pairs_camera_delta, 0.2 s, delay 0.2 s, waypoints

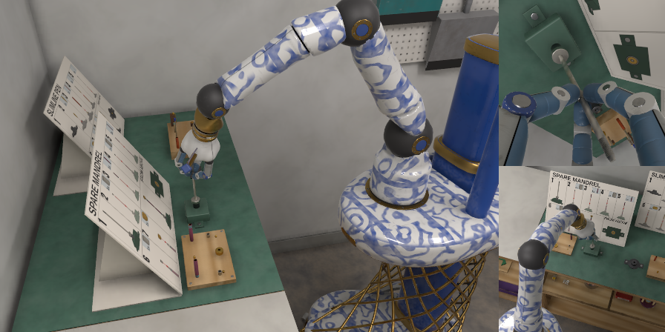R -142 14 1153, -27 60 75, -64 -70 33, 6, tips 0 -11 146, 10 5 146, -9 6 146. Camera 797, -2 -83 -56

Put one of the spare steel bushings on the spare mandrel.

position x=+1 y=+41 z=+28 rotation rx=+6.5 ry=-3.6 rz=+5.1 grip=-6 thumb thumb_x=+0 thumb_y=+2 thumb_z=+0 index index_x=-3 index_y=+0 index_z=-1 middle middle_x=+3 middle_y=-2 middle_z=-2
